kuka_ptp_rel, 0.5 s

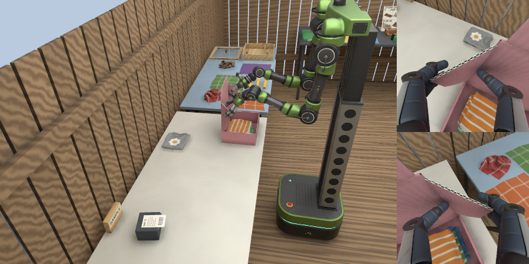R joints -10 1 110 16 -54 102, 630 -157 259, 68 -29 -67, -39 -92 1, 53, tips 0 -35 145, 12 35 146, -12 36 146. L joints -9 1 110 18 -55 101, 630 158 259, 68 28 -68, 38 -92 0, 54, tips 0 35 146, 12 -35 147, -12 -35 146. Torso joints 757. Base. Camera 306 1863 1299, 24 -79 -56, -97 -24 -7

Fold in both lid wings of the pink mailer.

R: PTP_REL {A1 -4.48, A2 -0.57, A3 0.66, A4 -7.77, A5 0.89, A6 8.61}
R: GRIP(26.6)
R: SET_thumb({thumb_x 0.0, thumb_y 17.7, thumb_z -3.7})
R: SET_index({index_x 0.0, index_y -12.5, index_z -2.3})
R: SET_middle({middle_x 0.0, middle_y -11.1, middle_z -1.9})
L: PTP_REL {A1 -4.72, A2 -0.65, A3 0.71, A4 -8.31, A5 1.21, A6 8.83}
L: GRIP(32.7)
L: SET_thumb({thumb_x 0.0, thumb_y -8.1, thumb_z -1.5})
L: SET_index({index_x 0.0, index_y 7.3, index_z -1.4})
L: SET_middle({middle_x 0.0, middle_y 4.9, middle_z 0.1})
